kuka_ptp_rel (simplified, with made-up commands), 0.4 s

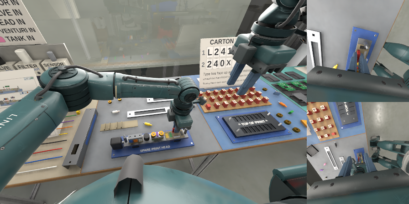R joints 110 68 -81 120 -70 109 -36, 350 -287 1093, 0 0 -100, -100 -2 0, 36. L joints 88 -12 -101 77 90 -80 0, 372 -146 868, 0 1 -100, -100 -1 0, 7. Torso joints 373. Base. Head -8 45. Camera 110 -11 1304, 70 -10 -71, -14 -99 0

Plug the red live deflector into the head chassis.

L: PTP_REL {A1 -0.51, A2 -0.03, A3 -0.39, A4 -0.19, A5 -0.40, A6 0.39, A7 -0.06}
L: GRIP(0.0)
